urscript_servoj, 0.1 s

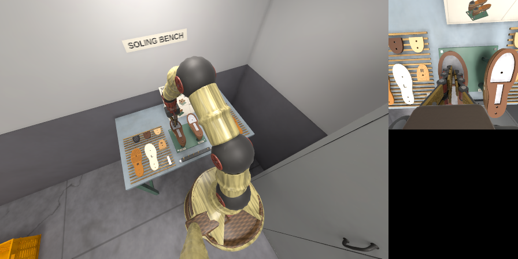R joints -6 22 28 91 0 38 7, 605 63 150, 0 0 -100, -1 -100 0, 4. Torso joints 286. Base. Camera 40 164 955, 48 -22 -85, -41 -91 0
servoj([-0.1071, 0.3906, 0.4834, 1.5945, 0.0004, 0.6710, 0.1148])
rq_move(246)
set_torso([0.286])
set_base([0.000, 0.000, 0.0000])

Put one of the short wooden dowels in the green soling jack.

servoj([-0.1080, 0.3888, 0.4868, 1.5977, -0.0081, 0.6602, 0.1223])
rq_move(223)
set_base([0.000, 0.000, -0.0003])
